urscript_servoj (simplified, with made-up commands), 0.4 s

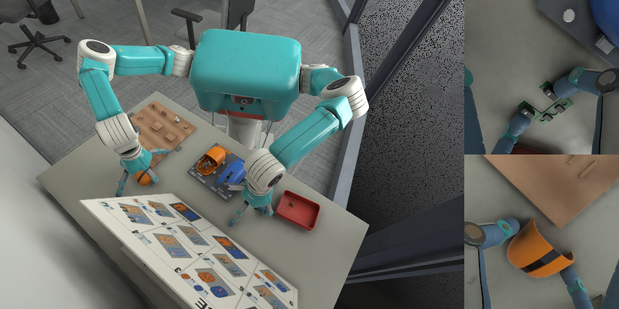R joints 131 60 -102 80 120 -88 -21, 571 -235 13, 0 0 -100, 45 89 0, 60, tips 0 -37 123, 96 0 108, 0 37 123, -96 0 108. L joints 136 37 -114 64 -46 81 -84, 597 108 -1, 0 -1 -100, -60 -80 1, 35, tips 0 24 111, 93 0 112, 0 -24 111, -95 0 110. Torso joints 138. Base. Camera 844 75 644, -53 -8 -84, -18 98 2
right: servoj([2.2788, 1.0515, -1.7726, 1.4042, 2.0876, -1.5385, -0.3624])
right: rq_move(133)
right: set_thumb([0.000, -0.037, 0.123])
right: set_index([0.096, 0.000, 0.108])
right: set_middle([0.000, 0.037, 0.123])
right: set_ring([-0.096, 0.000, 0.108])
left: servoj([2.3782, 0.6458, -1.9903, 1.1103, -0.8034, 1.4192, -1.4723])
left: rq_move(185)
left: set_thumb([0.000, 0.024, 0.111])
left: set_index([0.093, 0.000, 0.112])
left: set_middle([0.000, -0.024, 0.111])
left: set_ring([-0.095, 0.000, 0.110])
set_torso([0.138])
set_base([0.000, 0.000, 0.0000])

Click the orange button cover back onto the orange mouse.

right: servoj([2.2760, 1.0484, -1.7724, 1.4001, 2.0865, -1.5374, -0.3634])
right: rq_move(180)
right: set_thumb([0.000, -0.029, 0.123])
right: set_middle([0.000, 0.030, 0.123])
left: servoj([2.3753, 0.6446, -1.9907, 1.1084, -0.8009, 1.4250, -1.4742])
left: rq_move(216)
left: set_thumb([0.000, 0.022, 0.110])
left: set_index([0.093, 0.000, 0.111])
left: set_middle([0.000, -0.021, 0.109])
left: set_ring([-0.093, 0.000, 0.111])
set_base([0.000, 0.000, -0.0001])
